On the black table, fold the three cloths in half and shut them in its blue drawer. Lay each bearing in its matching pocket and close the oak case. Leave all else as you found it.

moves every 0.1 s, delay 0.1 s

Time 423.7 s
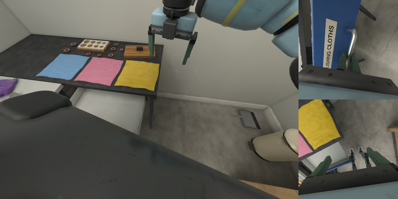C558 R517555325500600501592501460110e568518269 L423649275515562577490579439012e357563233 E523557

L496496490499499501503
L497497491500499501513
hold
L499501496499500500515
L499495493
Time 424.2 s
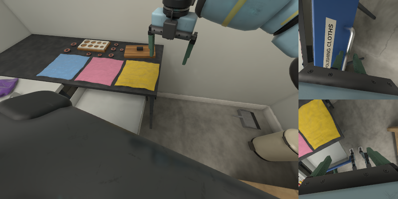C558 R517555325500600501592501460110e568518269 L422648273513562577490578439033e357562233 E523557

L498490488500500501503
L497484481
L495478478501499501500e496485501
L488474490507497502500
L483472505513495503500
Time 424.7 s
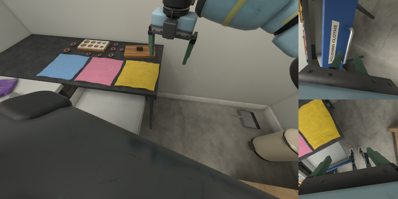C558 R517554325500600501592501460110e568518269 L419639264512562578489579439036e355556233 E523557

L482470511516494502500
L483468512517494501503
L484468513517495501500
L486468515517495500500
L488469516517496500500
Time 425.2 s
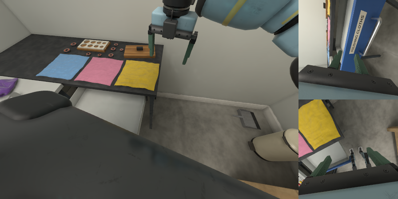C558 R517554325500600501592501460110e568518269 L410622270502536593492593464039e354550232 E523557

L490470518517496500500
L491472522517496499500
L492473525517496498503e500502506
L493473530517495499500e500505510
L494475534517494499500
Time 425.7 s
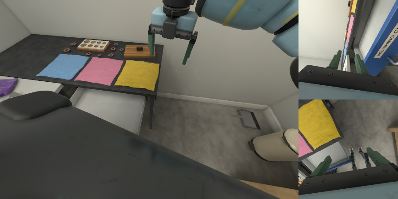C558 R517554325500600501592501460110e568518269 L405606282495505600496600495042e354549235 E523557

L495478538515494499500
L495481540512493500500
L496485541507491501500e502513510
L496491542503490501500e503516510
L497499542498490502500e504518511
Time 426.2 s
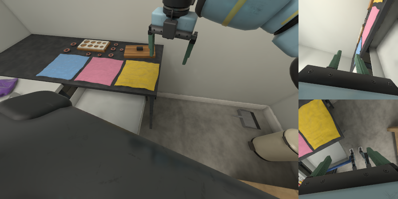C558 R517554325500600501592501460110e568518269 L403596303481483597495599516042e355554240 E523557

R500500500500500500496 L498506541492489503503e505520511
R500501500500501500500 L499511537488490503500e506520511
R501502500500502500495 L501514532486492502500e507518514
R502503500500504500500 L503515527485493501500
R502504500500506500496 L504514525484493501500
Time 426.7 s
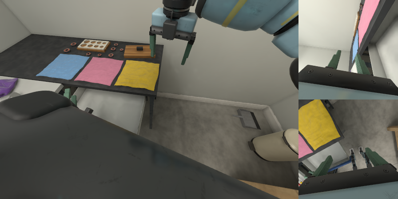C558 R517555325500600501591501458102e568518269 L403600324464499593489599497045e358565246 E523557

R503505500500508500500 L506513522483495500500
R503506500500509500496 L508511520483496499503
R504507500500511500500 L510508518483497498500
R504508500500512500496 L512506517483498498500
R504509500500513500500 L514502516483498497500
